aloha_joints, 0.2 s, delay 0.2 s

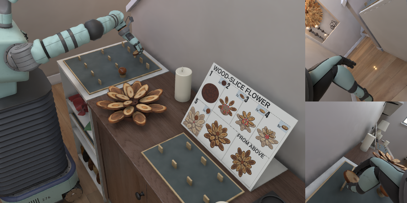R joints 113 33 -102 65 -140 113 -66, 675 -153 906, 34 0 -94, 2 -100 0, 25, tips 13 18 104, 18 56 105, 3 57 105. L joints -53 31 54 134 101 -68 -4, 179 492 808, 0 0 -100, -100 0 0, 81, tips 13 10 103, 18 -89 104, 3 -90 105. Torso joints 162. Base. Camera -70 -1558 1816, 40 68 -62, 86 -51 -1
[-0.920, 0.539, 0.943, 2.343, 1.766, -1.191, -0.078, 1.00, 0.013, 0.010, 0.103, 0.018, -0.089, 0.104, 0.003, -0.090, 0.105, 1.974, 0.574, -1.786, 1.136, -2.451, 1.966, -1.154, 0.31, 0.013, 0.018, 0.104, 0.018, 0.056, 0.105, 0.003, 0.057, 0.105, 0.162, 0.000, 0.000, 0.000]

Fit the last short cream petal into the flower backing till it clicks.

[-0.920, 0.540, 0.943, 2.344, 1.765, -1.191, -0.076, 1.00, 0.013, 0.010, 0.103, 0.018, -0.089, 0.104, 0.003, -0.090, 0.105, 2.076, 0.762, -1.820, 1.328, -2.415, 2.099, -1.072, 0.13, 0.016, 0.047, 0.095, 0.017, 0.038, 0.099, 0.004, 0.047, 0.101, 0.162, 0.000, 0.000, 0.000]
